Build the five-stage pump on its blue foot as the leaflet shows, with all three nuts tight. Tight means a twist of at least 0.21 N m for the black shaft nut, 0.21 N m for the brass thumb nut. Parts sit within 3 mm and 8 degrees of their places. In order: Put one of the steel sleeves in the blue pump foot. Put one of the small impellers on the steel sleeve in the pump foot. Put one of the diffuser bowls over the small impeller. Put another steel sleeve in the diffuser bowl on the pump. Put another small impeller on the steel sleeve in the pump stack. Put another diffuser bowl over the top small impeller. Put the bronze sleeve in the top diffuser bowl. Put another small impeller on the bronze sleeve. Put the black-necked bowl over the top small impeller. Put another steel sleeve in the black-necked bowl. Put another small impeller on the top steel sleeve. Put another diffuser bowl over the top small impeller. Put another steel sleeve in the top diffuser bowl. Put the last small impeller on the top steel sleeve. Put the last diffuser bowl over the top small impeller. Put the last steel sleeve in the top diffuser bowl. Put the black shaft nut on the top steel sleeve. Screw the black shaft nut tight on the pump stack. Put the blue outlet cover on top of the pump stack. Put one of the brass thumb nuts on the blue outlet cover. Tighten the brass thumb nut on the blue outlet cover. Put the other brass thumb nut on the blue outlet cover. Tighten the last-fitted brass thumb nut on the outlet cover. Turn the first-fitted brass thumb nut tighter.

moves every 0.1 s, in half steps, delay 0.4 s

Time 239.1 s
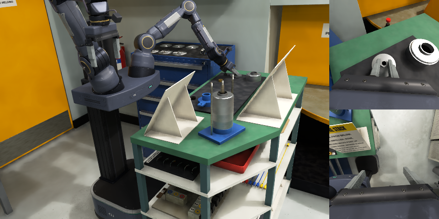C524 R445559498500600500446500416110e393496557 L609642691568568527537500407020e533537699

L499472498
L498444497
L493416481500504500500e464438487
L485410460500508500500
L479420428499516498500
L473442406500522500500
L470458394500524500500
L470464394500524500500
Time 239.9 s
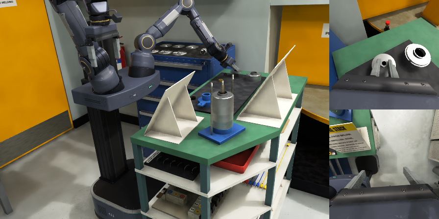C524 R445559498500600500446500416110e393496557 L608628687568568525535500406020e526526696

L469466392500524500500
L468466395500524500500
L467466393500524500500e491486482
L468466395500526500500e494488483
L467464393499526498500
